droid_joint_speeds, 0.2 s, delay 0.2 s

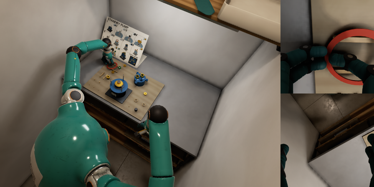R joints -5 140 77 104 -39 104 154, 325 -180 358, 0 0 -100, 0 100 0, 126, tips 0 -75 146, 12 74 147, -12 74 147. L joints 89 98 -87 64 -67 73 -78, 462 641 17, 1 -1 -100, 48 -88 1, 2, tips 0 11 130, 12 -8 131, -12 -8 131. Torso joints 400. Base. Camera 72 -377 1145, 36 45 -82, 87 -49 11

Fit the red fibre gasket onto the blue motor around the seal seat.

[0.00, 0.00, 0.00, 0.00, 0.00, 0.00, 0.00, 0.00, 0.000, 0.000, 0.000, 0.000, 0.000, 0.000, 0.000, 0.000, 0.000, 0.03, 0.03, 0.02, 0.01, -0.02, 0.05, 0.01, 1.00, 0.000, -0.006, -0.002, 0.000, 0.006, -0.003, 0.000, 0.001, -0.001, 0.000, 0.000, 0.000, 0.00]
